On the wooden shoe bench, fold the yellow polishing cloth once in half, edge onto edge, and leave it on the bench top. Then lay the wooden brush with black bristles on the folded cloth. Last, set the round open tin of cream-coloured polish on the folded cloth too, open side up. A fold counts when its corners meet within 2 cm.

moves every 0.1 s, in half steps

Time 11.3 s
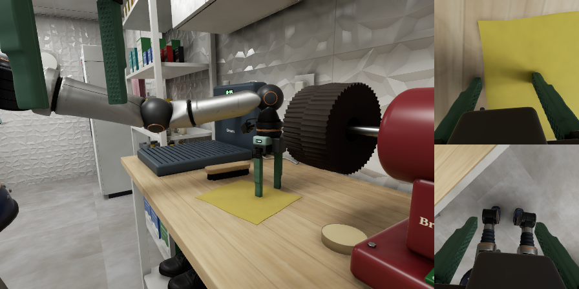C511 R470501305500600500472500404080e427453249 L530563401499600498427498432070e460511408

L502504500
hold
hold
L498504498500500500494
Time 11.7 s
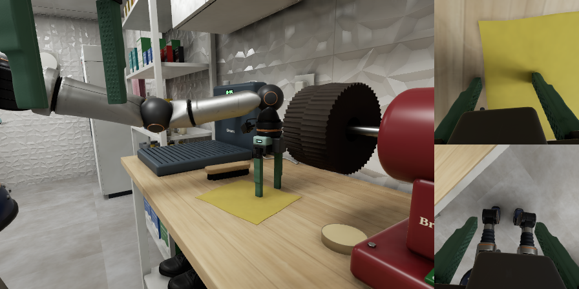C511 R470501305500600500472500404080e427453249 L531563401499600498427498432069e461511407

L496504496500500500488
L495504493
L493504493500502502490
L493504493
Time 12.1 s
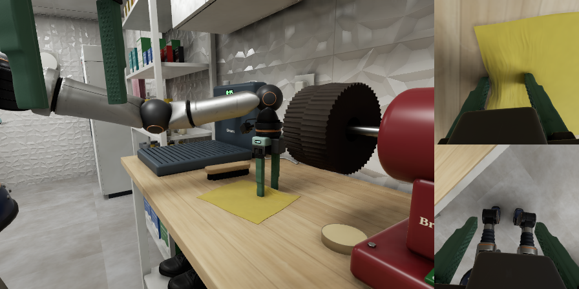C511 R470501305500600500472500404080e427453249 L530563400499600499426498432048e460512408

L492504495500500502496
L492504495
L492504495498500500493
L492504495
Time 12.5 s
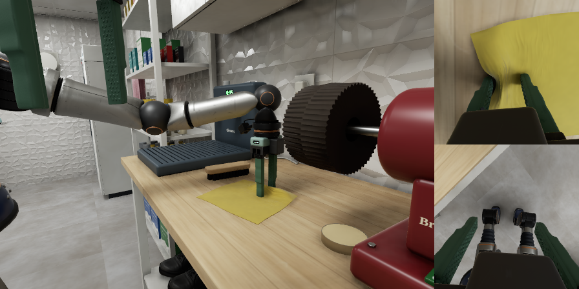C511 R470501305500600500472500404080e427453249 L528563399499600498426498432038e459513409

L494504497500500500494
L494504495
L494504497500500502494
L494504495
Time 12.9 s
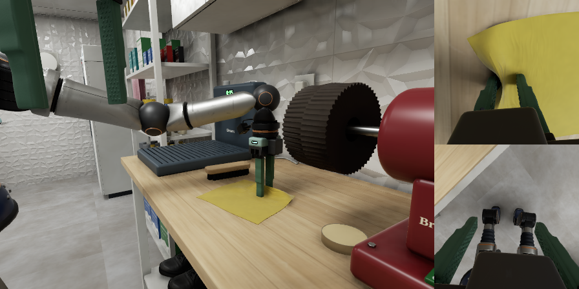C511 R470501305500600500472500404080e427453249 L527563398498600498426497432026e459513410

L496502498
L496500498
L500496502500500500490
L504496504
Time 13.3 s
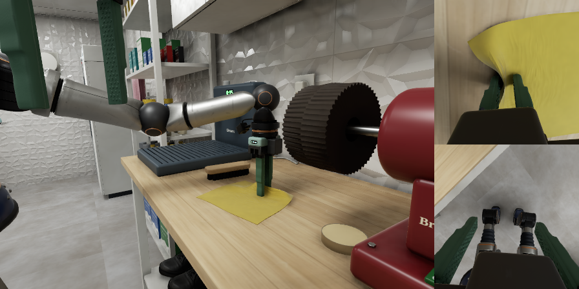C511 R470501305500600500472500404080e427453249 L527563398498600498426497433016e458513410

L506498505500500500491
L504500502500500500484
L504498502
hold
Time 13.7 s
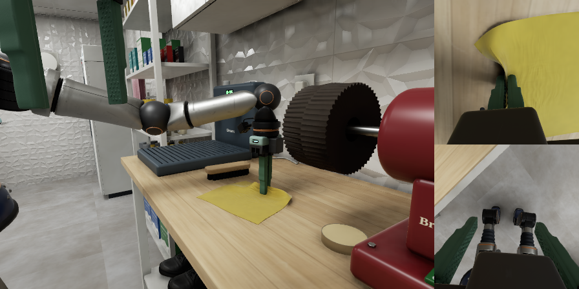C511 R470501305500600500472500404080e427453249 L528563398498600498426497433002e459513409

hold
hold
L496486498507498493500
L493470493511498487500
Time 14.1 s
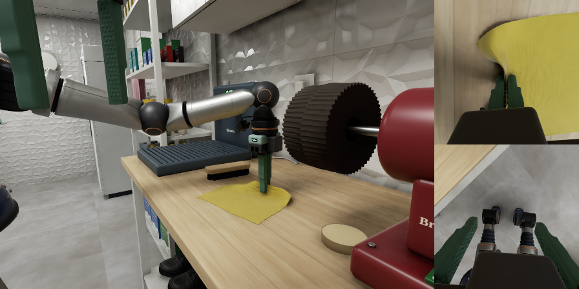C511 R470501305500600500472500404080e427453249 L527561398502600501427502432002e458513410

L489460491516500484500
L485462486518500480500
L480466482523500476500
L474472479523500474500
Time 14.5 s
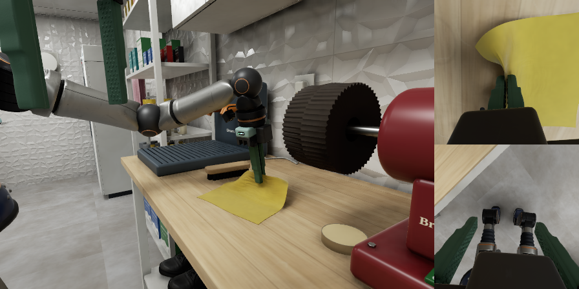C511 R470501305500600500472500404080e427453249 L524553394517597517429524434002e454515416

L474482477523500474500
L476490477523500474500
L476496477525500475500
L476498477525500475500
